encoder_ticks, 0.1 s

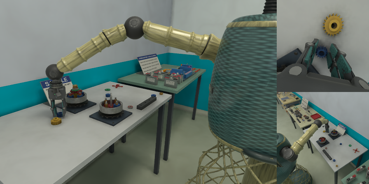R joints 107 2 26 56 -32 -57 -88, 972 -73 35, 1 -1 -100, 93 38 1, 36. Torso joints 634. Base. Camera 385 744 483, 15 -93 -33, -98 -17 3
3263,2073,2345,2682,1688,1404,1048,36,634,0,0,2048

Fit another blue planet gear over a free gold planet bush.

3268,2073,2345,2684,1689,1402,1049,26,634,0,0,2048
